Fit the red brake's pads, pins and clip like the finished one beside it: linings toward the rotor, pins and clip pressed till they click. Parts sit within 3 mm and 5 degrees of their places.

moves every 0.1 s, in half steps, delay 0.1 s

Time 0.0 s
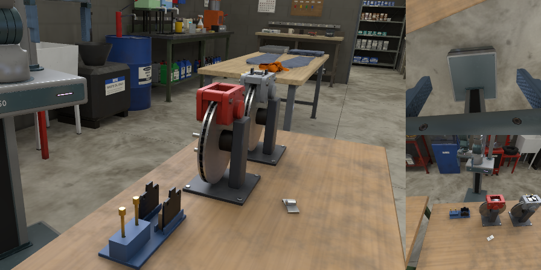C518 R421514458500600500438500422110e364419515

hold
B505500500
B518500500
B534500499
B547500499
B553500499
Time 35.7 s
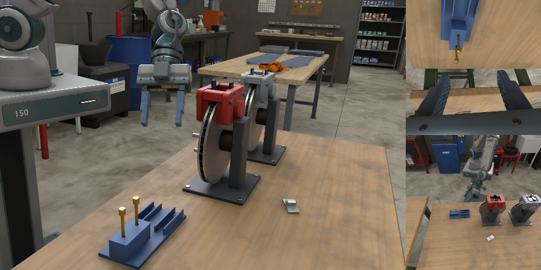C518 R479554429501575434600493493060e436440509

R483544466476490502500e575614598
R484540468479492503500
R485540469479492503500
R484538472479492503500e547700609
R486540471478492501500e526706588
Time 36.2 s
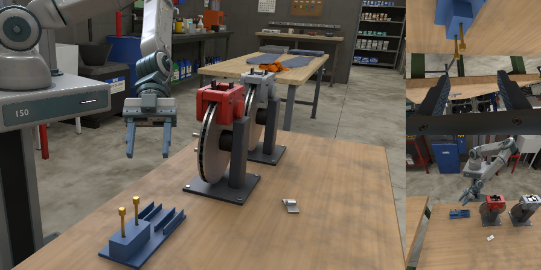C518 R474566420505560420600495503060e457475535

R487542468476490502500e508696560
R487544468477490504500e493682533
R488538475480492502500e484648520
R489532481485494502500
R493518488491496500500
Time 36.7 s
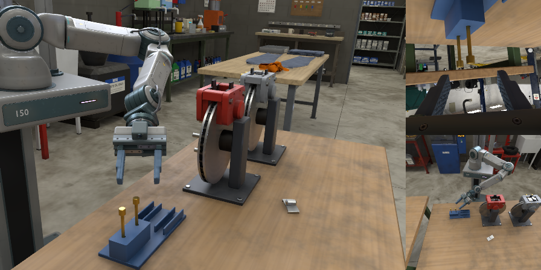C518 R471576413511544411599499512060e458522549

hold
hold
hold
R500508488498500501468
R502514476
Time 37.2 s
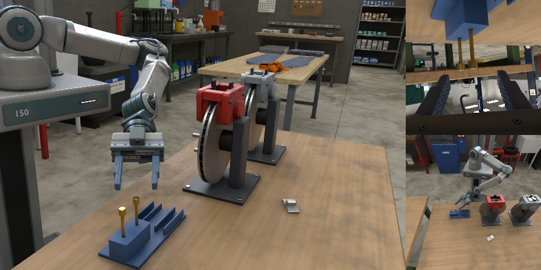C518 R470578412512542410599499513060e456531550

R504518470497500499500
R504516475
R502510483
R501504490
hold
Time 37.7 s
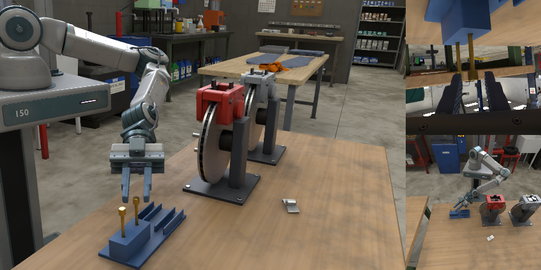C518 R471582406512541409599499513028e457537545

hold
R500500500499500498472
R500500500
hold
hold
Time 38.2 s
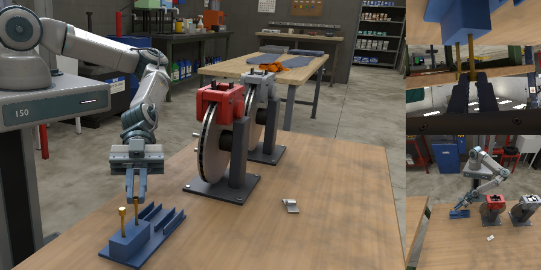C518 R471582405512540409599499513011e457538544

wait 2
R500484500
R500464500
R499432503
R498410508502502499500
R489410534509510491500e509370520
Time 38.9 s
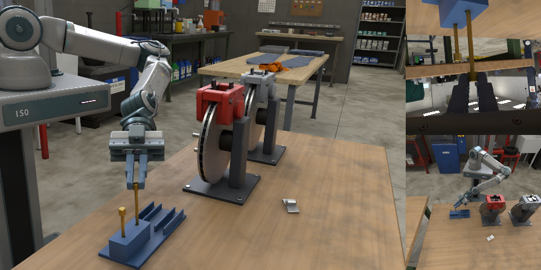C518 R471572406512540409599499513011e458532545

R478424558514520481500
R474442567519528473500
R476460564523532471500
R479470557525534470500
R482472558526536469500
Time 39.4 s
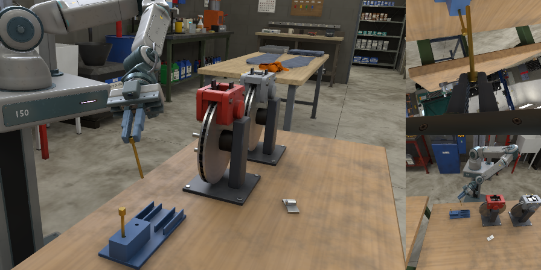C518 R466555420503552415597478490011e456487548

R478468567531542462500e419320433
R477466577536546457500
R477468591538552454500
R482468599541556450500
R492470605543558446500
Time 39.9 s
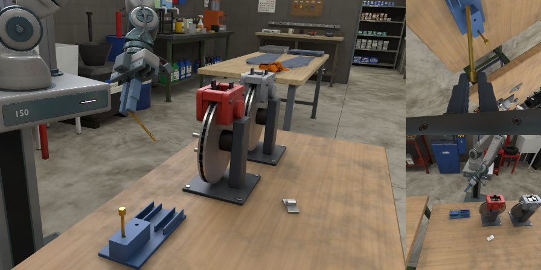C518 R460547440497575434570455445011e434442533

R501474609543558446500
R515482613543558446500
R525490614543560446500
R536498610543558446500
R547506604541556447500
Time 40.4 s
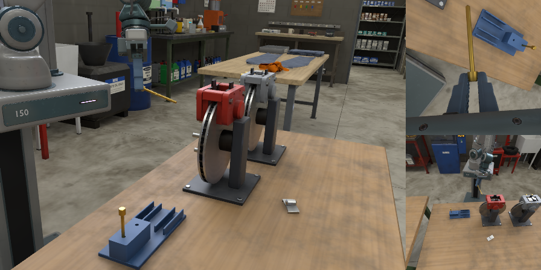C518 R463541469513593466507464407011e406423522

R550508589538552454500
R546510575533544461500
R535508551525532470500
R522506531514520481500
R513504516508510489500
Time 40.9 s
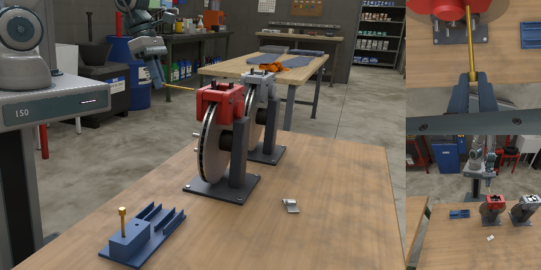C518 R474544488537591482464497407011e401421519

R506502506
hold
hold
R505500497
R514500492499498498500
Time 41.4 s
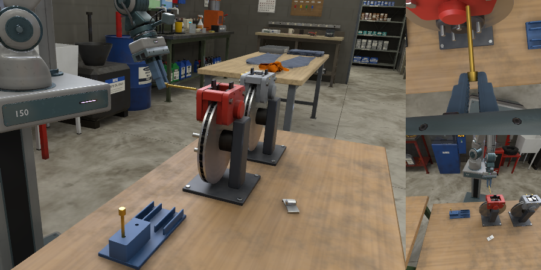C518 R475544490539590483461500408011e401421518

R520500491
R524498489
R526498490
R530500488
R535500485
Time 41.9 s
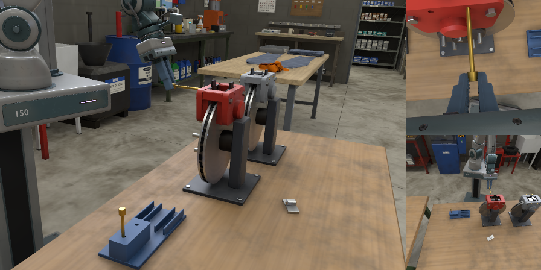C518 R481544487540590483462500408011e405422517

R541498484
R543498483
R544500480
R548498480
R552496478
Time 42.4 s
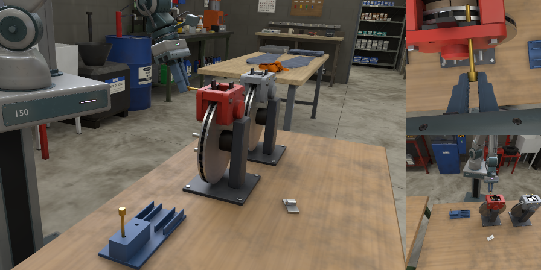C518 R490544483538591484462500408011e413425515

R556500478
R548500480
R541498484
R533498486
R518498492
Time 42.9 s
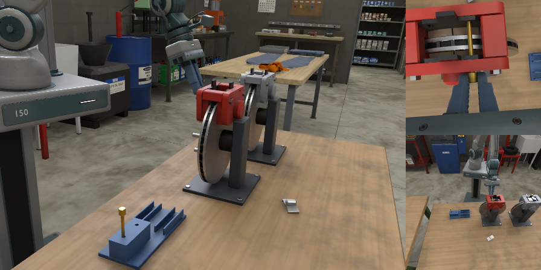C518 R499544479538591484462500408011e419428513

R511498496
R506498499
R500498500
R500498500498498497500
hold
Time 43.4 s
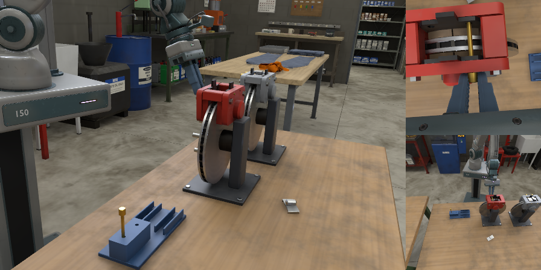C518 R499544479539591483462500408011e419428513

hold
R500498500499500498511
hold
hold
hold
R490500503
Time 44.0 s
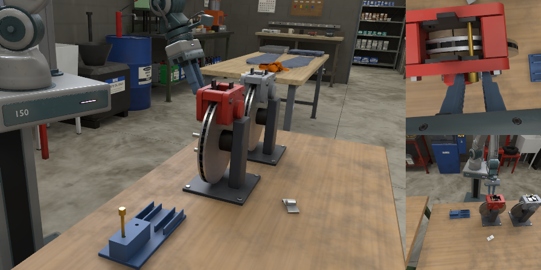C518 R499544480540590483462500408022e418428513

R477500508
R453506506497496504538
R424518492493490508500
R416532464484478520500
R428544428470460537500e530516508
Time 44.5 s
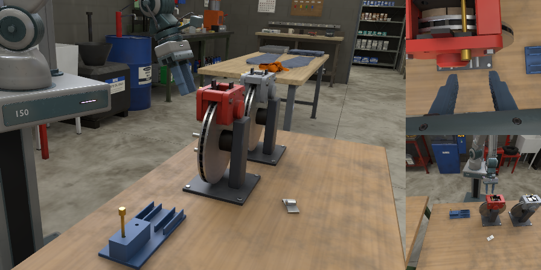C518 R490545480538591482465496406055e414426513

R446552404461448549500e564536517
R459552397458442556500e580550524
R464546394458440556500e587560529
R470542393456440557500e591572536
R476542392456440557500e594588541
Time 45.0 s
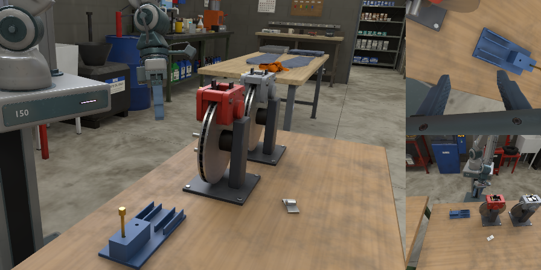C518 R475558457511592463518462409060e429435517

R481542392456440557500e595606548
R483540392455440555500e593624556
R484538394457440554500e589648565
R486536400458442551500e580672570
R489532406460446547500e566696569
